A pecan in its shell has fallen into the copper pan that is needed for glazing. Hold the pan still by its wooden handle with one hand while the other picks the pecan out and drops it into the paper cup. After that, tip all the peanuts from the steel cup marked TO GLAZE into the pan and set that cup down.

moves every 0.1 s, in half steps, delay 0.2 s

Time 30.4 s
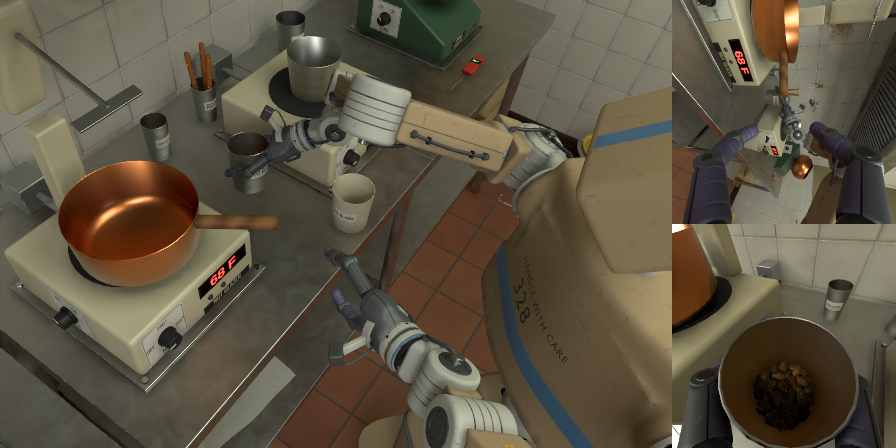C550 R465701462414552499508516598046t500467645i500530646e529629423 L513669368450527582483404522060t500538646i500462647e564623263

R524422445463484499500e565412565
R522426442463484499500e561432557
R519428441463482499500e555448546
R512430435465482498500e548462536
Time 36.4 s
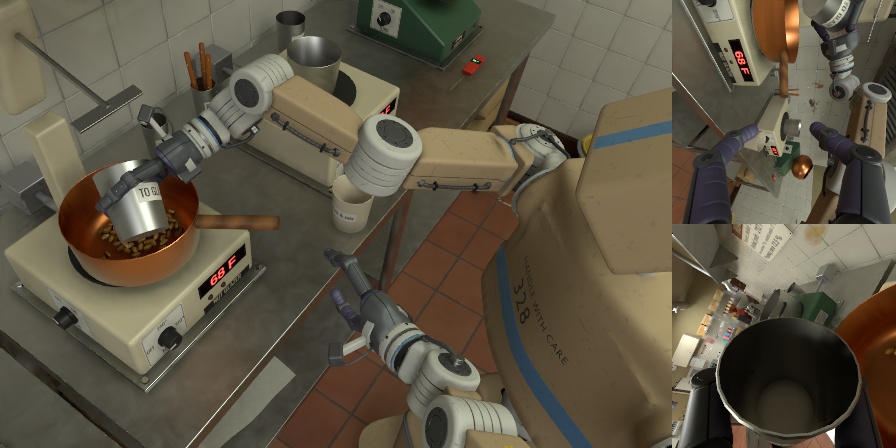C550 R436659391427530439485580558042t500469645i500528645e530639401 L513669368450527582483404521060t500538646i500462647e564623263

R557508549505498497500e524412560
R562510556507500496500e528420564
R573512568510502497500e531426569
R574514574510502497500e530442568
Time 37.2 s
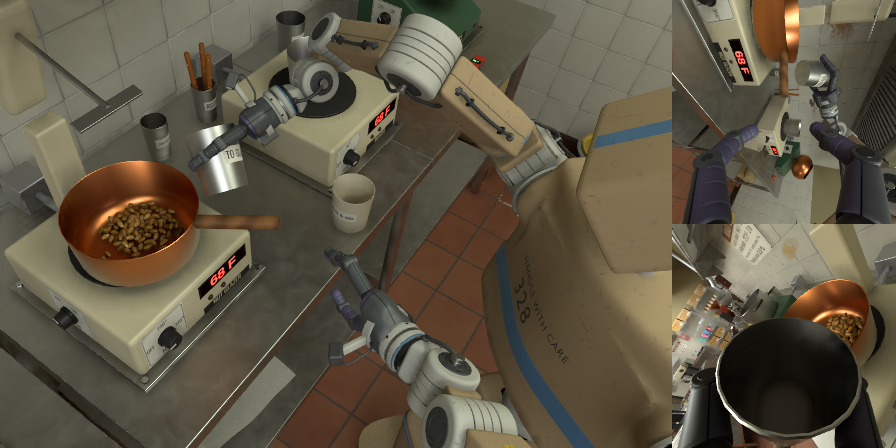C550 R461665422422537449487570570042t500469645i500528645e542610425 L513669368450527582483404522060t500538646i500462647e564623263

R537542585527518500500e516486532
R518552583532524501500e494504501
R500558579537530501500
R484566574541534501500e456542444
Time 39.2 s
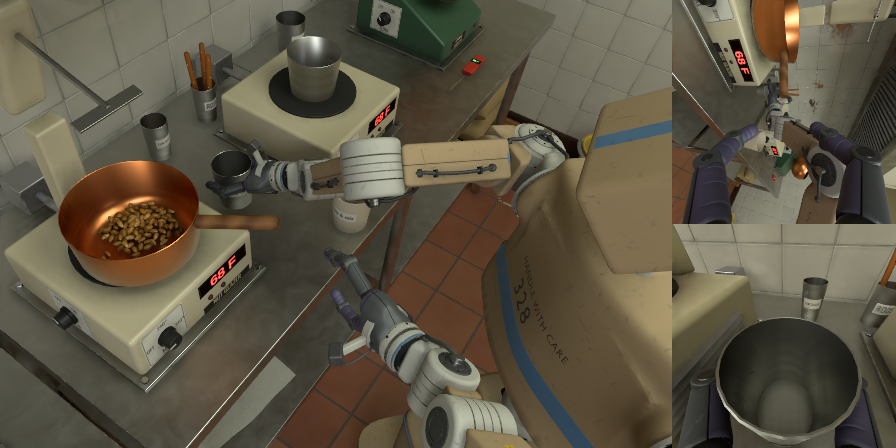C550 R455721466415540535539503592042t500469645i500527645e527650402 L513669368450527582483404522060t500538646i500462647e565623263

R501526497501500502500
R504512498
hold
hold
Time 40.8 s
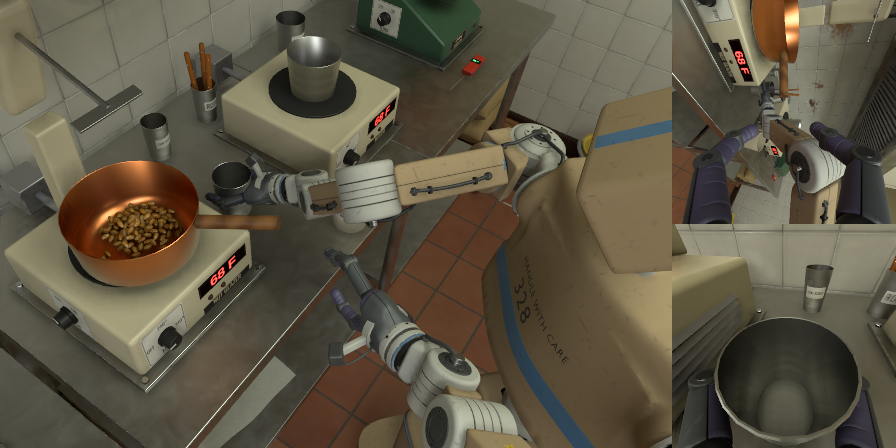C550 R455728466415539535539503592048t500465645i500530645e527658401 L513669368450527582483404522060t500538646i500462647e564623263

Rt500476500i500531499
Rt500486500i500517499
Ri500504500
hold
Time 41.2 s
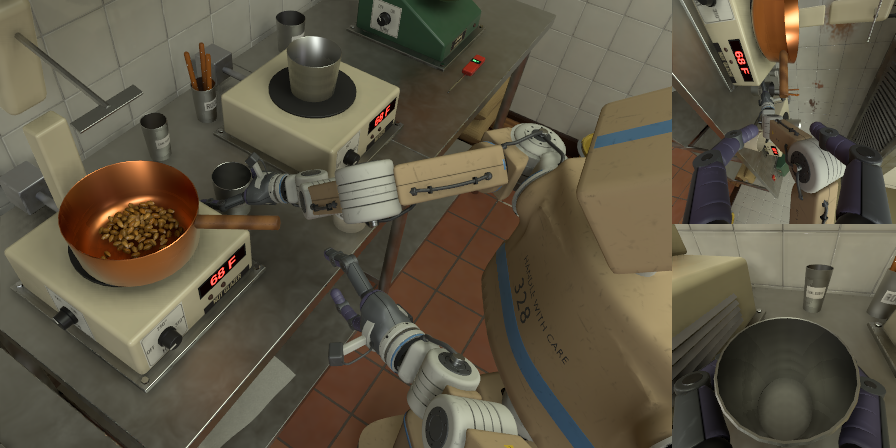C550 R455727466415539535539503592104t500440645i500561646e527658401 L513669368450527582483404522060t500538646i500462647e564623263

hold
hold
hold
hold
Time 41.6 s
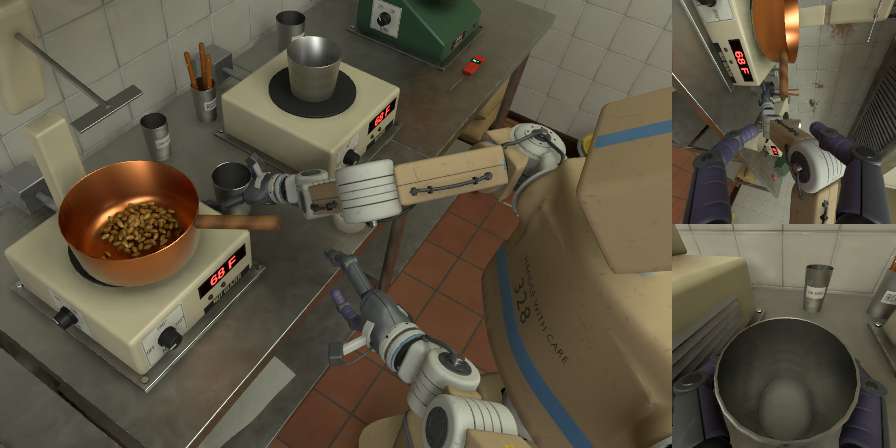C550 R455727466415539535539503592104t500439646i500560646e527658401 L513669368450527582483404522060t500538646i500462647e564623263

hold
hold
hold
hold
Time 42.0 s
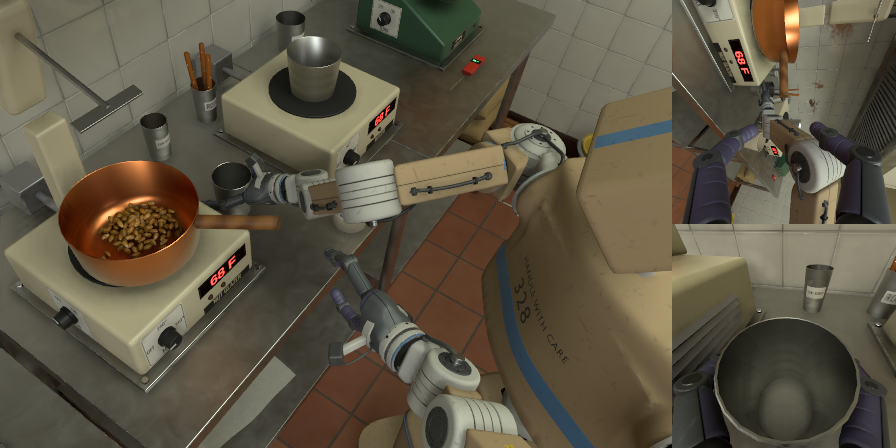C550 R455727466415539535539503592104t500439646i500560646e527658401 L513669368450527582483404522060t500538646i500462647e564623263

hold
hold
hold
hold
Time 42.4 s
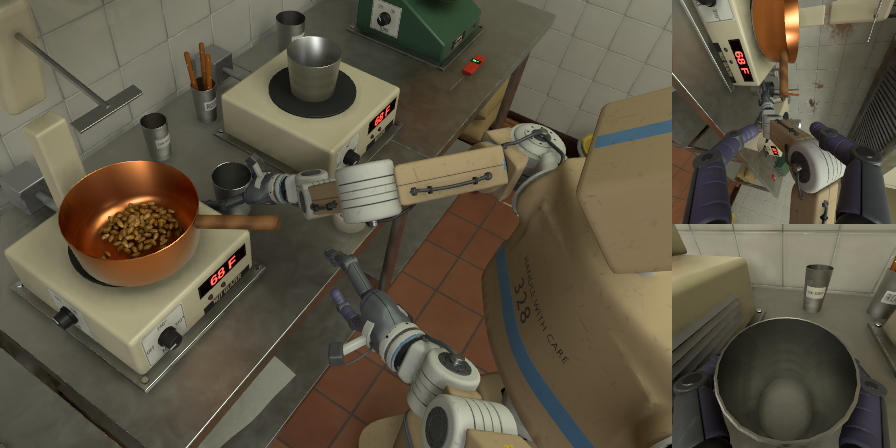C550 R455727466415539535539503592104t500439646i500560646e527658401 L513669368450527582483404522060t500538646i500462647e564623263

hold
R504496500
R521490494499498498500
R545480482498498496500
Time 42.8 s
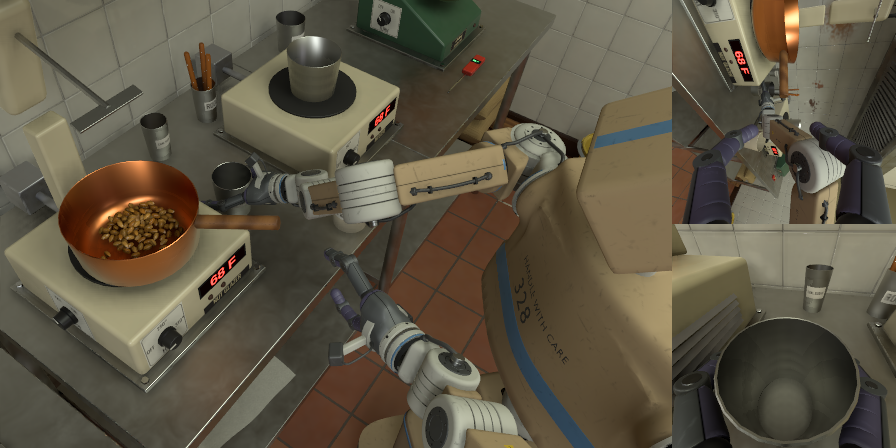C550 R455727466415539535539503592104t500439646i500560646e527658401 L513669368450527582483404522060t500538646i500462647e564623263

R558470477500498496500
R561462475499498494500e518456466
R562446477498494487500e520420483
R567428477497490481500e526386502
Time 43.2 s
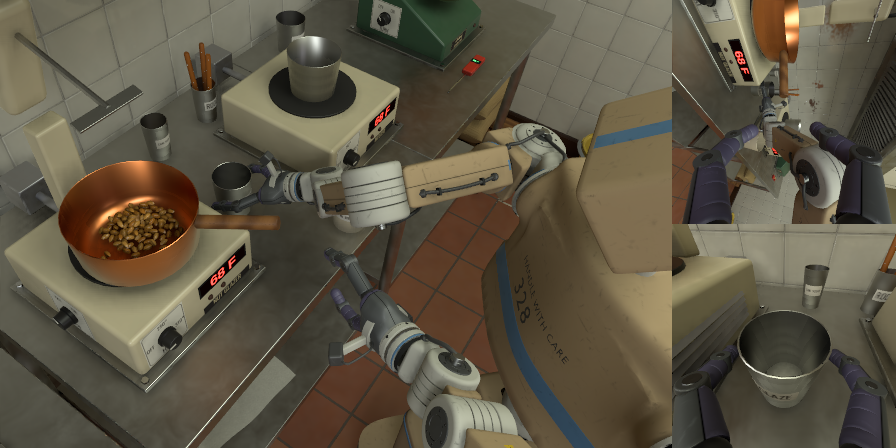C550 R466723462416542533538503593104t500439646i500560646e530652395 L514669368450527582483404522060t500538646i500462647e564623263

R562410484495488478500e533364533
R552398491493488477500e544352559
R541390497492486475500
R533390503492484475500
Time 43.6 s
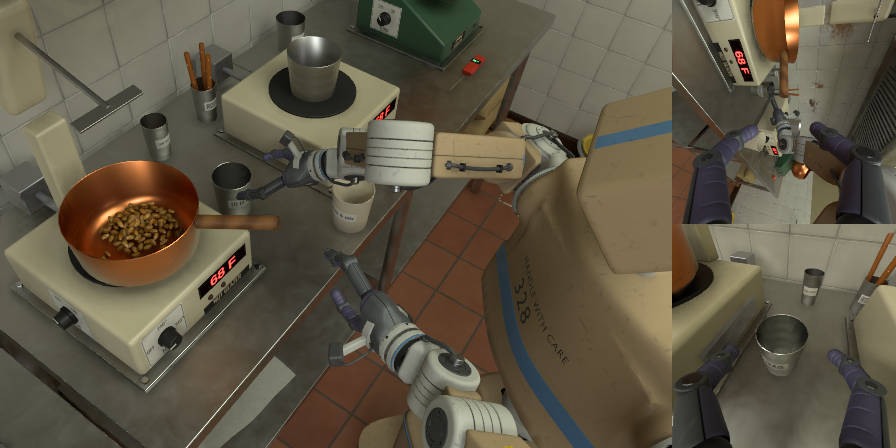C550 R478705459421554527532499595104t500439646i500560646e537625399 L513669368450527582483404522060t500538646i500462647e564623263

R521424502494488483500
R510466502496494493500
hold
hold
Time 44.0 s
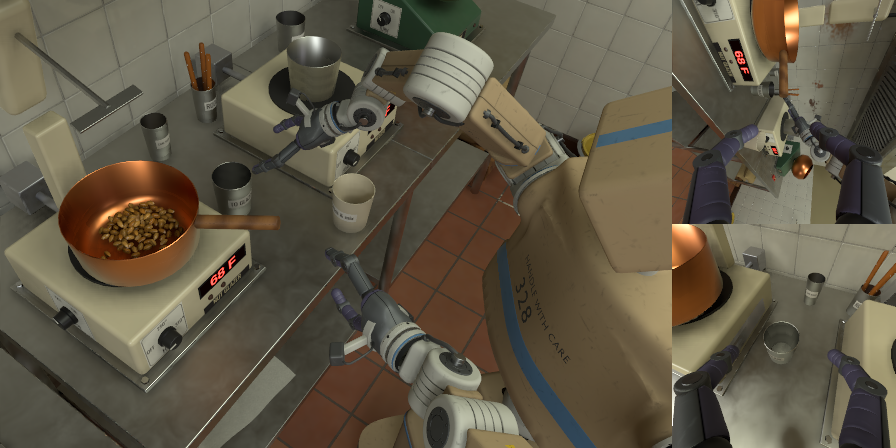C550 R483690459426564519525500597104t500439646i500560647e547608406 L514669368450527582483404522060t500538646i500462647e564623263

hold
R504496498
hold
hold
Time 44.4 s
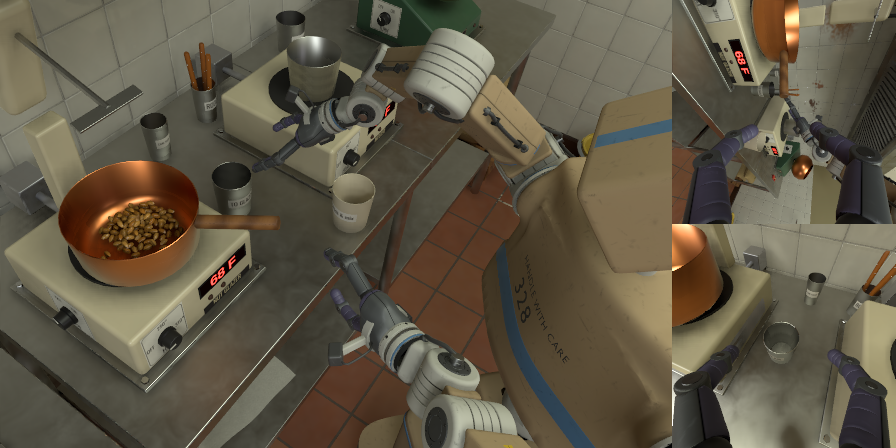C550 R483690459426565519524500597104t500439646i500560646e547608407 L513669368450527582483404522060t500538646i500462647e564623263

hold
hold
hold
hold
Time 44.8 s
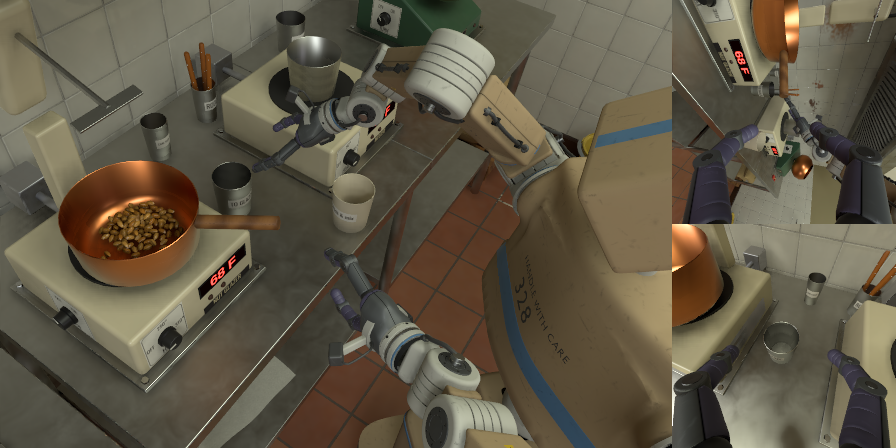C550 R483690459426565519524500597104t500439646i500560647e547608407 L513669368450527582483404522060t500538646i500462647e564623263

hold
hold
hold
hold
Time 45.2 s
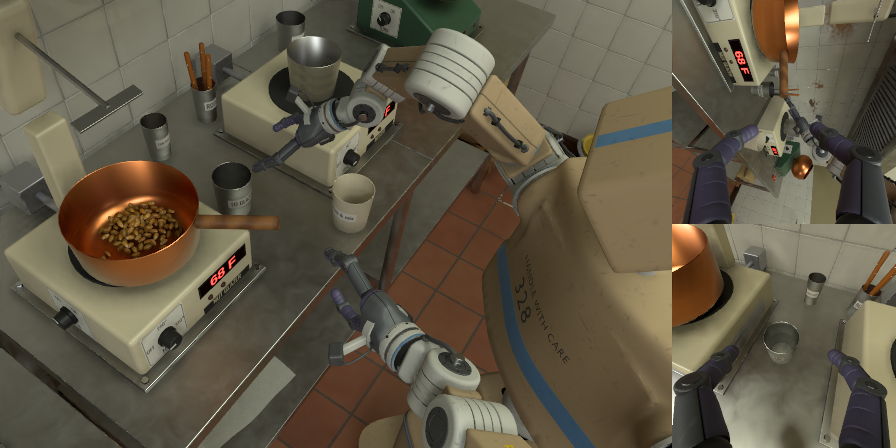C550 R483690459426565519524500597104t500439646i500560646e547608407 L513669368450527582483404522060t500538646i500462647e564623263

hold
hold
hold
hold
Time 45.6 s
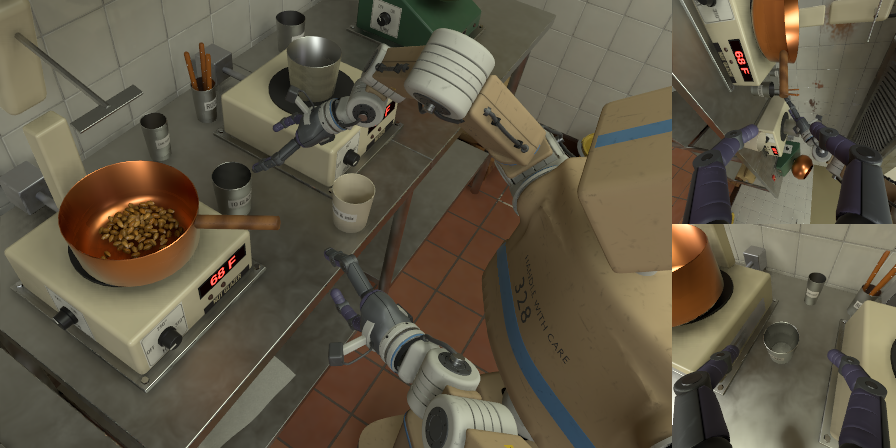C550 R483690459426565519524500597104t500439646i500560646e547608407 L513669368450527582483404522060t500538646i500462647e564623263

done
